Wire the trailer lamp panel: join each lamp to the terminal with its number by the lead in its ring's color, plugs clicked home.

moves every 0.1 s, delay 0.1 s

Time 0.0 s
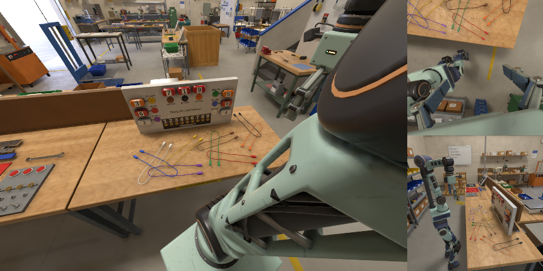C544 R570555339500600500582500558138e526503265 E465544

hold
B500498498
B501494492
B502488483
B503482474
B503476468
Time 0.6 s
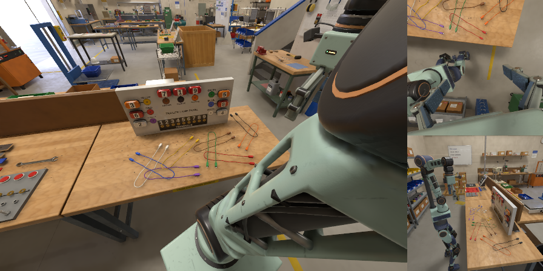C544 R570555339500600500582500558138e526503265 E465544

B503472462
B503469458
B504466454
B504465451
B504466452
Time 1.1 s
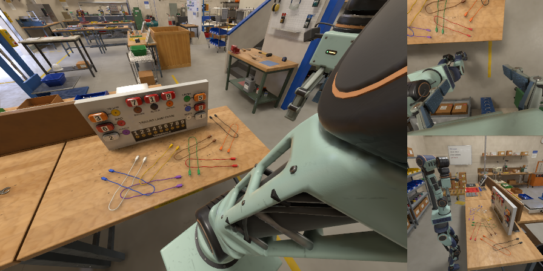C544 R570555339500600500582500558138e525503264 E465544

B504467454
B504468456
B503472461
B503476467
B502481474
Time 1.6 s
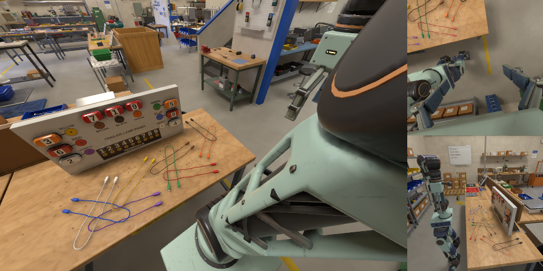C544 R570555339500600500582500558138e525503264 E465544

B502487482
B501493490
hold
hold
hold
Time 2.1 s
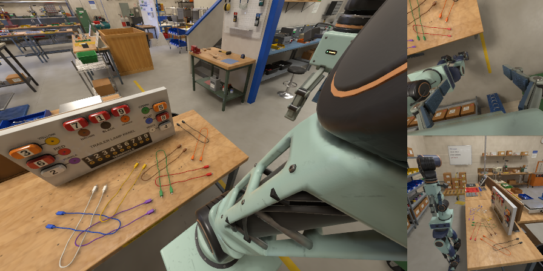C544 R570555339500600500582500558138e526503265 E465544

hold
hold
hold
R499500502499501499500
R497500504498501497500
R494499508497502495500
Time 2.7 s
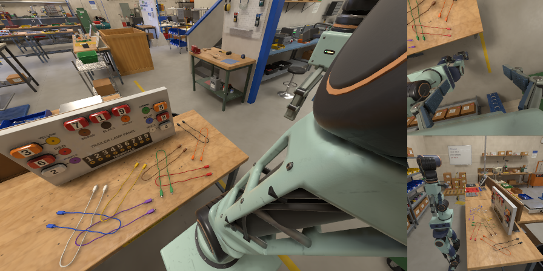C544 R570555340501600499582499557138e526503266 E465544

R492499511496504494500
R489500515495505491500
R487500518495505489500
R484500521495506487500
R481501524495507484500
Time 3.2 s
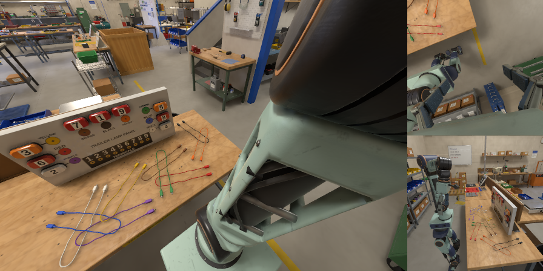C544 R563555348520597489586488550138e519501275 E465544

R478503528496507482500
R474505532498506481500
R470508535500506479500
R466510538501505478500e476504533
R462514539504504478500e477507533
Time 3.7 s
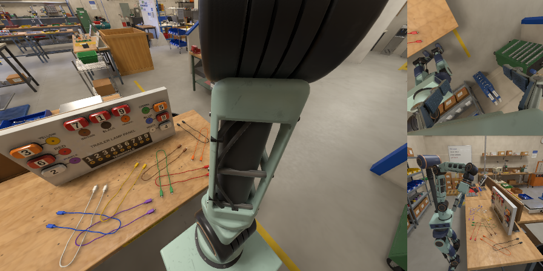C544 R548558366553583482581457540138e508502291 E465544

R458519541507502477500e476510534
R452523541509499479500e474512534
R446528541512498481500e473514534
R442534539515496483500e474517533
R436541537518493486500e474520533
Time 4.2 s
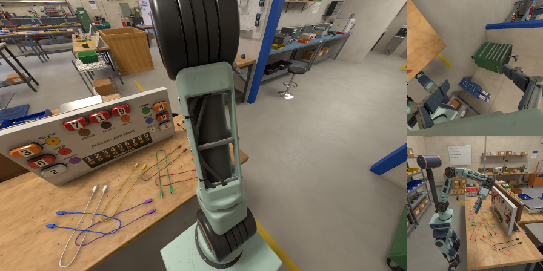C544 R524570386579561494560425529138e496508307 E465544

R432547532519491490500e475522532
R428552526519489494500e476524531
R425556520520488499500e477527529
R422558512520488504500e478528527
R423558504518489509500e480528524
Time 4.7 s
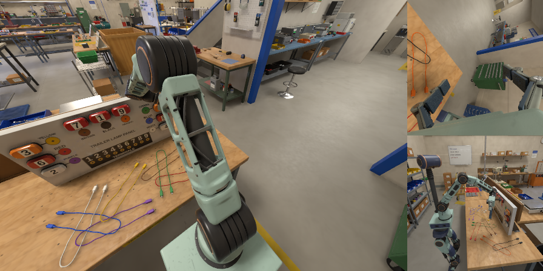C544 R484598400584546527546412508138e481521325 E465544

R424558496517490513500e482529522
R423558488516490517500e484530520
R427552482513492520500e487528518
R429549476511494523500e488528517
R433544472509497524500e490528515
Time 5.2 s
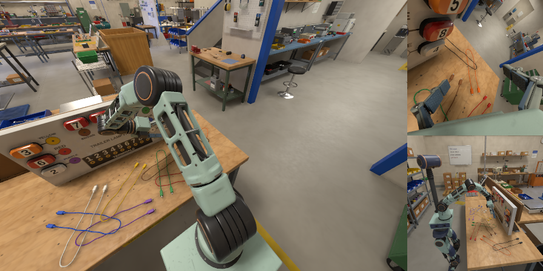C544 R439631392560557556573432491138e469542339 E465544

R438538469506499524500e491528513
R443531469505500524500e493526512
R449525469503502524500e495523511
R455520470501503522500e496521509
R460516473500504520500e497519507
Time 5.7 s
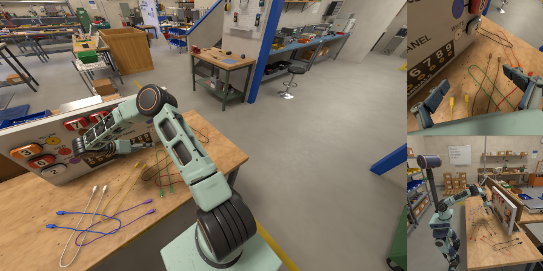C544 R411646376536572560593466485138e464554344 E465544

R466512476500504518500e497518506
R471508478499504516500e498516506
R477505483499504513500e500512505
R482504487499503511500e499509503
R488503490499502507500e500507502
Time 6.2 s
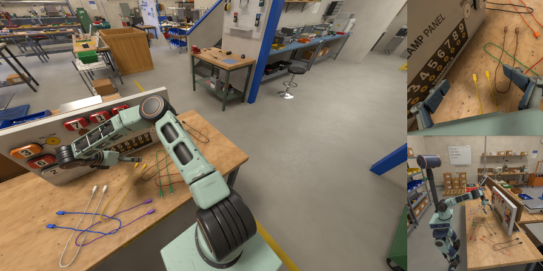C544 R394651364517581557597496476138e462565347 E465544

R493501494499501504500e500505502
R497501498499501502500
hold
hold
hold
R501509500500499500460
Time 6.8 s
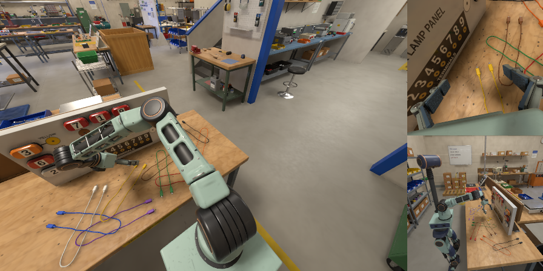C544 R392652362514582555597500474138e462566348 E465544

R502520500500499500460
R502525500500500500460
R503526500500500500460
R504526504500500500460e497517503
R503524509500500500460e500516504
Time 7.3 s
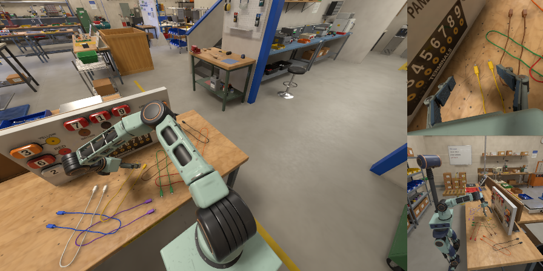C544 R393662362514582555597500475107e461571348 E465544

R503520510500500500460e502512504
R503514509500499500460
R502508505500500500471
R500502502
hold
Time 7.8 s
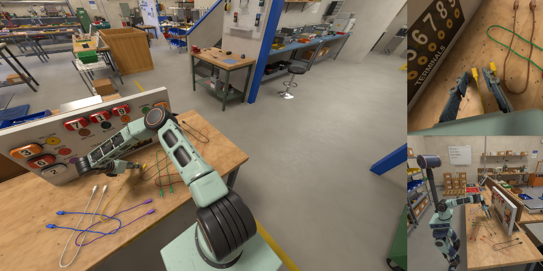C544 R395671367515582556597500475035e461576350 E465544

hold
hold
R500500500500499500466
hold
hold
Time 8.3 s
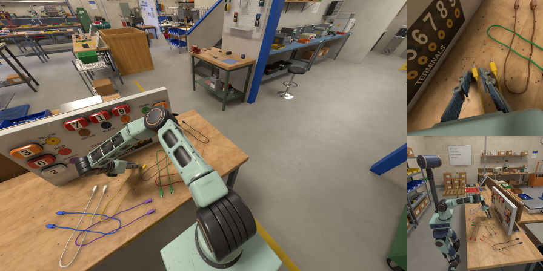C544 R395671367514582556597500476017e461576350 E465544

hold
hold
hold
hold
hold
R495487495500497500500
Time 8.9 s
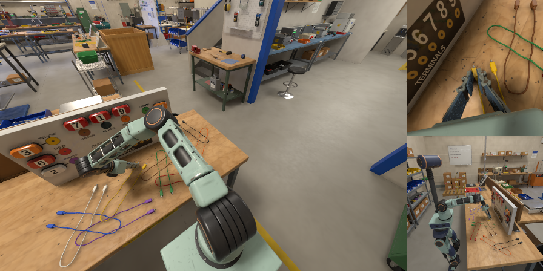C544 R395671367514582556597500476013e461576350 E465544

R487475490500491500500
R476472489500480500500e504482498
R467479491500470500500e507484500
R462485493500466500500e509488502
R462488495500466500500e512492505
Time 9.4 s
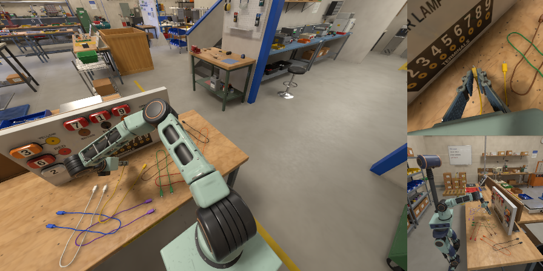C544 R383660362494582558599500510013e463569349 E465544

R459494501500466500500e510499506
R459500507500470501500e508504506
R469507513499481501500e503510505
R480510515499491501500e499512503
R490508510500497501500e498508501
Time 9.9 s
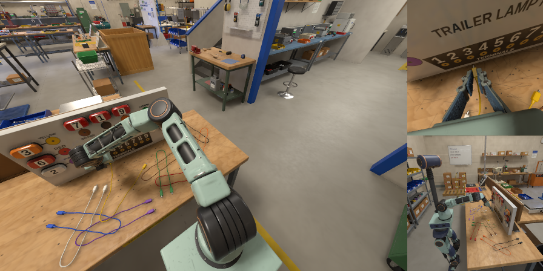C544 R364659365468582548583500556013e466569351 E465544

Re498504500
hold
hold
hold
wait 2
R500497501
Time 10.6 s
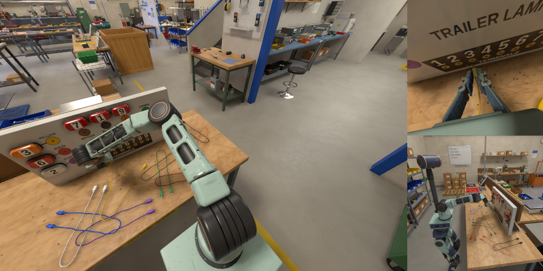C544 R362660367466581548582500558013e465571351 E465544

R500494503
R499494503
R499496503
R499497502
R499498503
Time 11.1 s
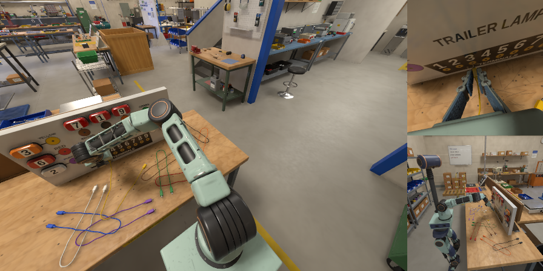C544 R362658368466581548582500558013e466570351 E465544

R497499504501500500500
R496500506
R495500506
R495500507
R494500509
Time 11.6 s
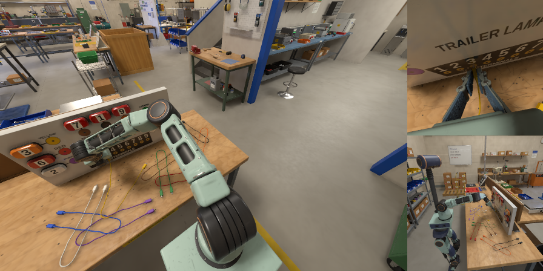C544 R360657370467581548582500557013e464571351 E465544

R494501511
R492501513
R492501514
R493501512
hold
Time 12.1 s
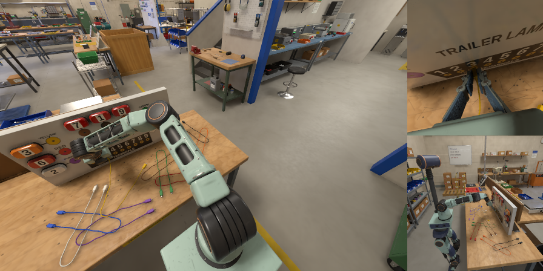C544 R358657372468582547582500558013e463571351 E465544

hold
R496501508
R498501505
R500501502e504502503
R501501500
hold
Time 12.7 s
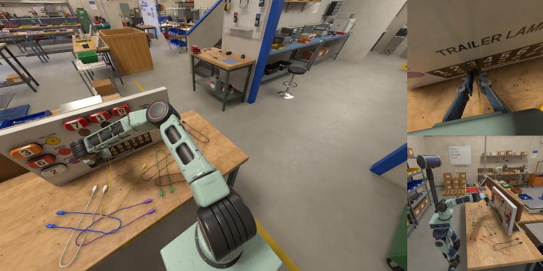C544 R359657371467581548582500558013e464571351 E465544

hold
hold
hold
E508498
E532491
E564481
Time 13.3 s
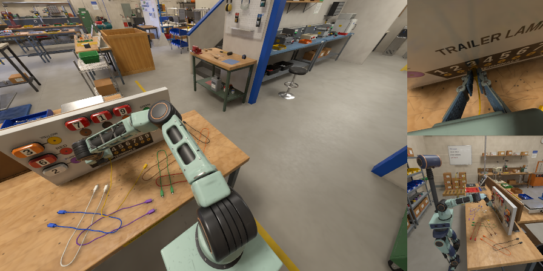C544 R362658374467581549583500556013e467572352 E466544

E593472
E607468
E602470
E577478
hold
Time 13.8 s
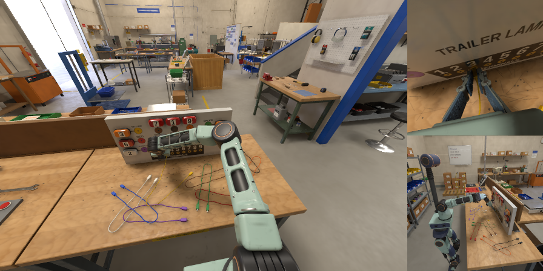C536 R443660420494581559599500511013e525574352 E494536

hold
hold
hold
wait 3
R501501499500500500521
hold
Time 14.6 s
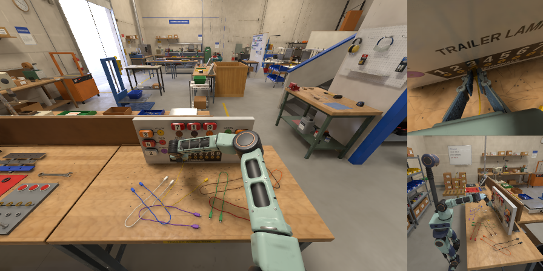C534 R463660425500581559600500500013e538575348 E500534

R501500500
hold
hold
hold
R500495495
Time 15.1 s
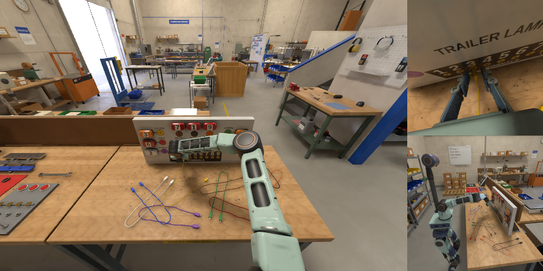C534 R463661425500581559600500500034e538575348 E500534

R500486484
R500477470
R499472458e511474491
R497474450499502500500e506474490
R491481445499507500500e493477492
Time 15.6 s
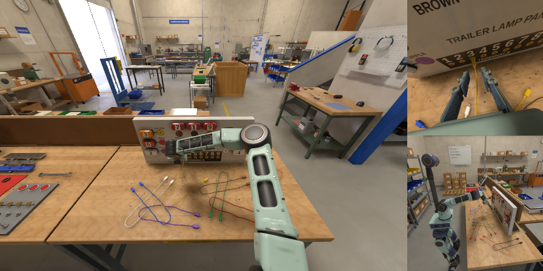C534 R463650410499580559600500500034e542566345 E500534

R482492447499513499500e471489498
R470506454499520499500e446504503
R462520461499526500500e431518504
R461531469499527500500e427532502
R470535479499522500500e440534499
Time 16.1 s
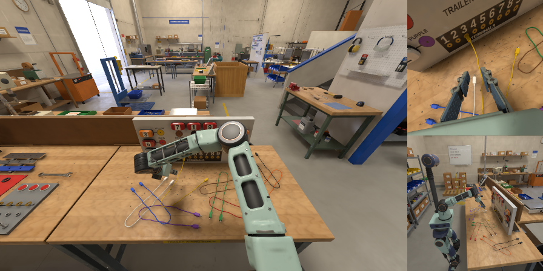C534 R449652385519582555594501467034e523563344 E500534

R486531492499512500500e468525499
R497521500500505500500e489517501
R501510502
hold
hold
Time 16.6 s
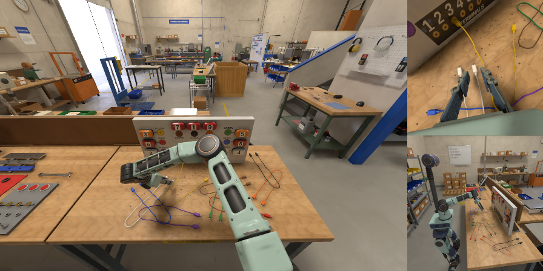C534 R444664381529582550587499451034e506576344 E500534

hold
hold
hold
R501506503
R502513506
R504518509500500501500
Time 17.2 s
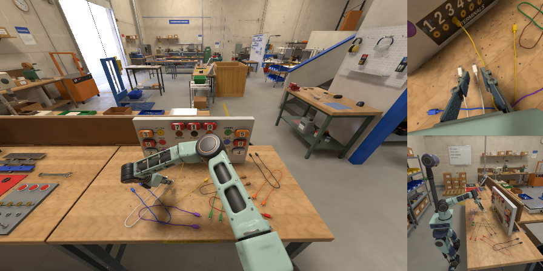C534 R444665382528582550587500451034e506576344 E500534

R505518509
R504514508
R503510506
hold
hold
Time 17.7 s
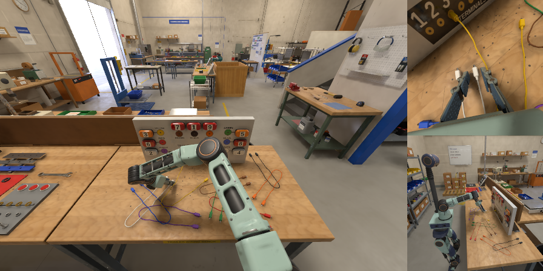C534 R446673386527582550587500451034e506580345 E500534

R500500500
hold
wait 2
R500500500500499500466
hold
hold
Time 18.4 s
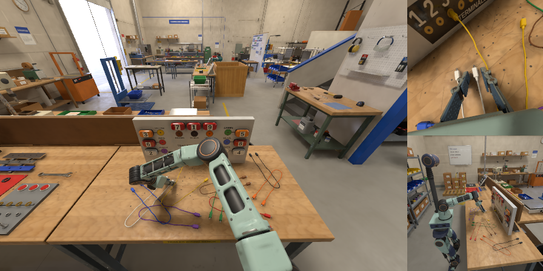C534 R446674386527582550588501452031e507580345 E500534

hold
hold
hold
hold
hold
R503485496e505491500
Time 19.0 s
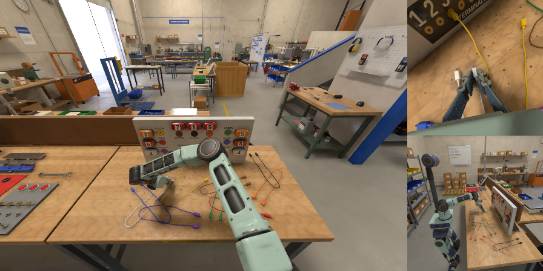C534 R446674386527582550588501452013e507580345 E500534

R509471493500498500500e516482501
R527467493500494500500
R545472494499491499500
R556476496499489499500e564466497
R559481497499488499500e569471492
